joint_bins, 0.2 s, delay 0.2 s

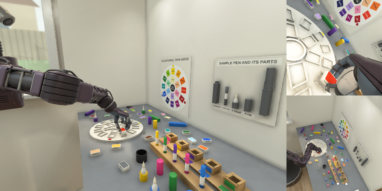R joints 79 63 -99 113 38 -72 72, 498 -289 46, -4 -19 -98, 98 -21 0, 19, tips 13 23 104, 20 55 105, 5 55 105, -8 35 47, -18 35 43. Torso joints 619. Base. Camera 168 -892 349, 60 78 -19, 79 -61 -1

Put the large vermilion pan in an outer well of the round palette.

125 128 128 127 126 132 130 15 128 128 128 128 128 128 128 128 128 128 128 128 128 128 128 128 128 128 128
